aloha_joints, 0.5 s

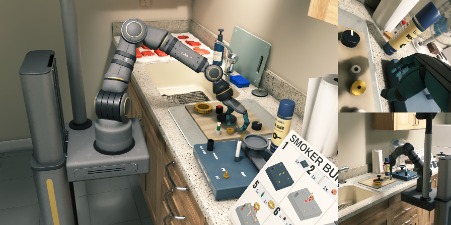R joints -66 35 -75 114 15 29 36, 506 -46 988, 0 0 -100, 71 -71 0, 39, tips 13 14 104, 20 65 105, 6 66 106. Torso joints 565. Base. Camera 7 -1032 1611, 21 86 -47, 98 -22 4
[-1.149, 0.606, -1.311, 1.983, 0.261, 0.500, 0.628, 0.48, 0.013, 0.014, 0.104, 0.020, 0.065, 0.105, 0.006, 0.066, 0.106, 0.565, 0.000, 0.000, 0.000]

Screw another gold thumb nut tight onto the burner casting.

[-1.223, 0.750, -1.290, 1.925, 0.310, 0.595, 0.809, 0.47, 0.013, 0.014, 0.104, 0.021, 0.064, 0.105, 0.006, 0.066, 0.105, 0.565, 0.000, 0.000, 0.000]
